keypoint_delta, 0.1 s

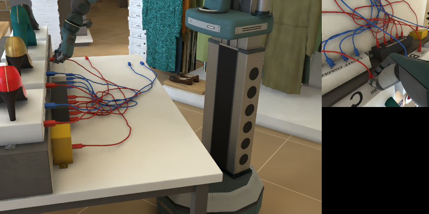R -409 470 1507, -70 62 34, 19 63 -75, 2, tips 16 35 124, 16 57 125, 6 45 63. Base. Camera 628, 1 41 91, 100 -2 0

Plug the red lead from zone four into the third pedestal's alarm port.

R498500499501503497499497504t501519493i503482493 B500500500
